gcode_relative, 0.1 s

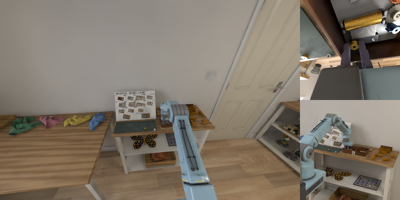R 727 -23 841, 2 1 -100, -3 -100 -1, 19. Base. Camera 30 176 1535, 85 -8 -52, -10 -100 0

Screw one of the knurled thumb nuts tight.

G91 G1 X1.9 Y-0.7 Z0.0 A0.1 B0.4 C-12.8 S11.2
